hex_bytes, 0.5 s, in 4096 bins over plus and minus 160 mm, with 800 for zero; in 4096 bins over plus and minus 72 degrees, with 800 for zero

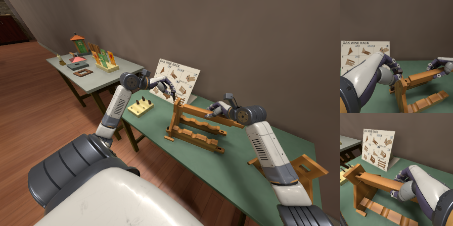R 204 430 443, -61 76 25, 36 -2 93, 23, tips 15 26 124, 20 64 126, 4 64 125, -13 63 122, -28 61 109. L 10 344 514, 70 71 -11, -41 26 -88, 4, tips 16 -38 124, 24 -57 126, 7 -57 125, -10 -43 56, -22 -42 51. Base. Head 40 44. Camera 1420, 0 69 72, 100 0 0

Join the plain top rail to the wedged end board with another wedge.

8F68148EC800800800EA8800800800800800800800800800800800800800800800800800800800800800FFF800800800800800800800800800800800800800800800800800800800800
